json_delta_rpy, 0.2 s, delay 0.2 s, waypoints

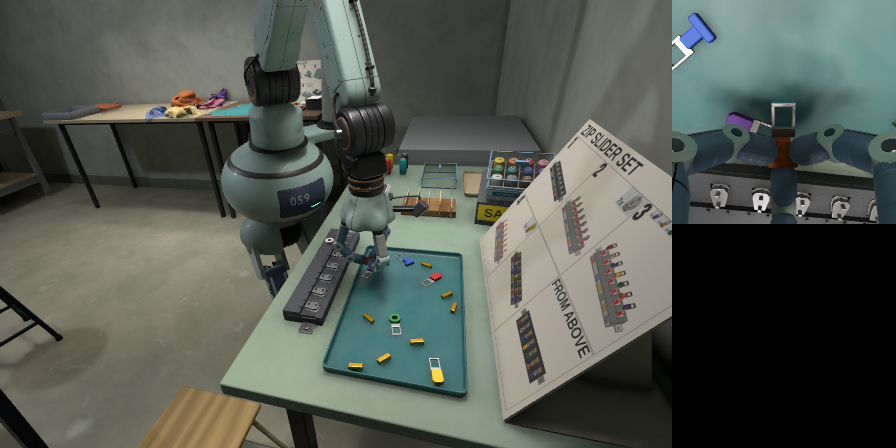R 444 -69 46, 0 0 -100, 30 -95 0, 11, tips 0 -14 132, 11 6 132, -12 7 132. Base. Camera 878 -403 433, -75 46 -48, 56 82 -8

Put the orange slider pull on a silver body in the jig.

{"arm": {"position": {"x": -33.1, "y": -90.9, "z": 4.5}, "rotation": {"roll": 0.0, "pitch": 0.2, "yaw": -3.5}, "grip": 0.00, "thumb": {"thumb_x": 0.0, "thumb_y": 1.6, "thumb_z": -1.1}, "index": {"index_x": -2.9, "index_y": -1.6, "index_z": -2.1}, "middle": {"middle_x": 2.7, "middle_y": -1.5, "middle_z": -2.1}}, "base": {"forward": 0.1, "left": -0.3, "turn_left": -0.1}}
